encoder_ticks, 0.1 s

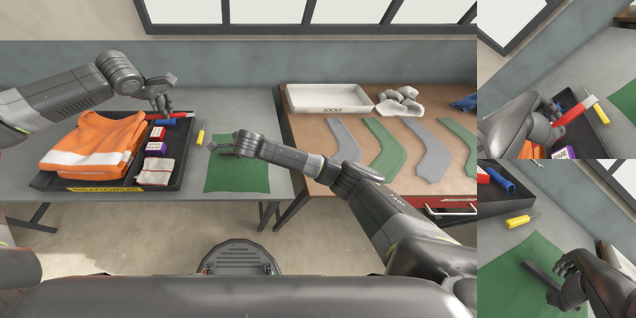R joints 57 18 -73 101 18 -84 68, 502 4 32, 9 1 -100, 99 9 9, 37, tips 15 20 124, 21 72 125, 4 72 125, -13 73 122, -28 75 110. L joints 94 54 -89 100 62 -69 55, 564 262 177, 0 0 -100, -100 -5 0, 12, tips 15 -32 125, 21 -59 125, 4 -59 125, -13 -58 121, -28 -57 109. Torso joints 280. Base. Head 0 52. Camera 92 2 559, 57 0 -82, 0 -100 0
2695,2258,1222,3198,2255,1098,2820,37,15,20,124,21,72,125,4,72,125,-13,73,122,-28,75,110,3118,2659,1036,3188,2749,1268,2669,12,15,-32,125,21,-59,125,4,-59,125,-13,-58,121,-28,-57,109,280,0,0,2048,2049,2640

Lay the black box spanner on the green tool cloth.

2707,2251,1229,3202,2264,1074,2817,36,15,21,124,20,72,125,4,72,125,-13,73,122,-28,75,110,3118,2659,1036,3188,2749,1268,2668,0,17,-60,114,20,-41,118,5,-53,122,-12,-54,120,-28,-57,109,280,0,0,2048,2049,2640
